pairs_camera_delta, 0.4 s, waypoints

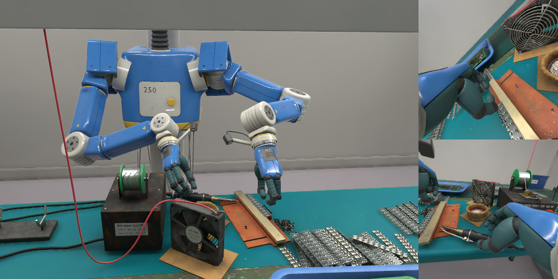R -54 137 966, 54 84 -1, -31 18 -93, 35, tips 15 22 125, 21 73 125, 4 72 125. L 143 157 846, 2 97 23, -23 -22 95, 8, tips 17 -31 106, 18 -64 108, 6 -44 74. Base. Camera 503, 2 -94 -35

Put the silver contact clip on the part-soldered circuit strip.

R: position x=-1 y=+12 z=+4 rotation rx=+0.0 ry=+0.1 rz=+0.0 grip=-9 thumb thumb_x=+0 thumb_y=+5 thumb_z=+0 index index_x=+0 index_y=-1 index_z=+0 middle middle_x=+0 middle_y=-3 middle_z=+0 | L: position x=+0 y=+0 z=+0 rotation rx=+0.2 ry=-0.2 rz=+0.2 grip=+1 thumb thumb_x=+0 thumb_y=+0 thumb_z=+0 index index_x=+0 index_y=+0 index_z=+0 middle middle_x=+0 middle_y=+0 middle_z=+0 | base forward=+0 left=+0 turn_left=+0.0
